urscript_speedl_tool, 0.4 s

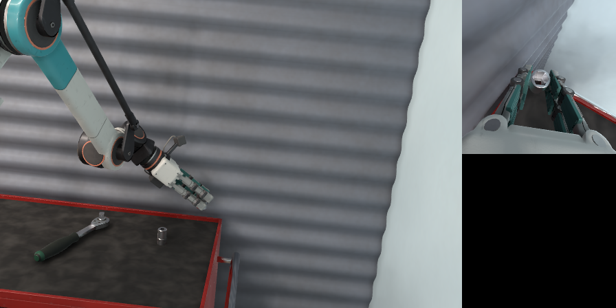R -39 495 1228, 75 62 22, 28 0 -96, 33. Camera 588, 3 29 96, 100 -9 0

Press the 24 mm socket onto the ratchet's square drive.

speedl(in_tool([-0.125, -0.030, -0.189, -0.13, -0.01, 0.10]), a=5)
rq_move(255)
